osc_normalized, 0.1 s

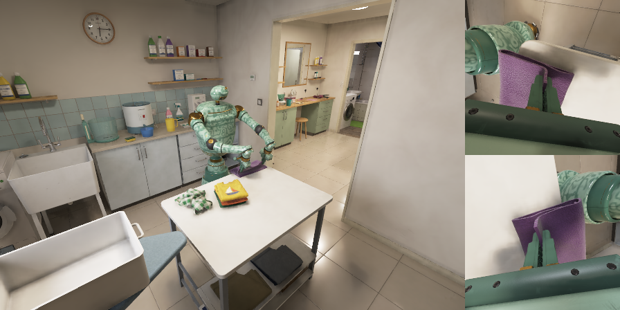R 522 -107 848, -37 0 -93, -93 3 37, 3. L 529 132 845, -37 1 -93, 93 -2 -37, 3. Base. Camera 1679 -1094 1637, -72 56 -40, 62 78 -2

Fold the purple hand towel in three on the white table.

[-0.011, 0.000, -0.023, -0.003, -0.004, -0.005, 1.00, -0.001, -0.001, -0.022, 0.000, 0.000, -0.006, 0.95, 0.000, 0.000, 0.000]
